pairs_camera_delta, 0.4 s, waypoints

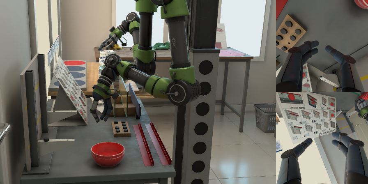R -189 -248 1957, -56 68 -48, 59 -8 -80, 52, tips 0 -35 145, 12 34 147, -12 34 147. L -160 111 1517, -7 96 26, -64 16 -75, 17, tips 0 18 146, 12 -17 147, -12 -17 147. Base. Camera 591, 2 -96 -28

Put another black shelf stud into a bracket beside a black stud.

R: grip=+1 thumb thumb_x=+0 thumb_y=+0 thumb_z=+0 index index_x=+0 index_y=+0 index_z=+0 middle middle_x=+0 middle_y=+0 middle_z=+0 | L: position x=+86 y=+0 z=+122 rotation rx=+0.1 ry=+19.7 rz=+3.0 grip=+1 thumb thumb_x=+0 thumb_y=+0 thumb_z=+0 index index_x=+0 index_y=+0 index_z=+0 middle middle_x=+0 middle_y=+0 middle_z=+0 | base forward=+0 left=+0 turn_left=+0.0
